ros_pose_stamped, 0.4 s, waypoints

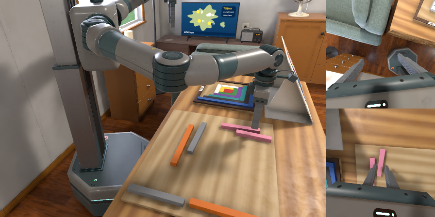R 662 -485 78, 0 0 -100, -47 -88 0, 30. L 433 360 293, 0 0 -100, 0 -100 0, 128. Base. Camera 276 -1203 595, 5 86 -51, 100 -7 -3
right_pose: {position: {x: 0.6622, y: -0.4846, z: 0.0783}, orientation: {x: -0.970, y: 0.243, z: 0.001, w: 0.001}}
right_gripper: {position: 0.0301}
left_pose: {position: {x: 0.4329, y: 0.3595, z: 0.2933}, orientation: {x: -1.000, y: 0.000, z: 0.001, w: 0.001}}
left_gripper: {position: 0.1280}
base: {forward: 0.0000, left: 0.0000, turn_left: 0.000}

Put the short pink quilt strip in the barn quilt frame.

right_pose: {position: {x: 0.6848, y: -0.4976, z: 0.0495}, orientation: {x: -0.970, y: 0.243, z: 0.001, w: -0.003}}
left_pose: {position: {x: 0.4333, y: 0.3597, z: 0.2931}, orientation: {x: -1.000, y: 0.000, z: 0.000, w: 0.001}}
base: {forward: 0.0001, left: 0.0000, turn_left: 0.000}
